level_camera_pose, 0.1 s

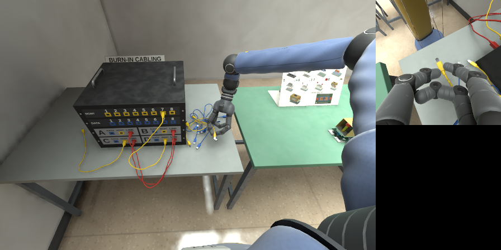R 152 649 560, -23 81 -54, -86 9 50, 0, tips 0 -5 170, 15 20 178, -15 -25 119. Base. Head -14 46. Camera 1573, 0 73 69, 100 0 0
R538662390477581446414509550000t500500500i500500500m500500500 B500500500 E500500

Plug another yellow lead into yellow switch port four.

R538653390482586453406500535000t500518490i500482492
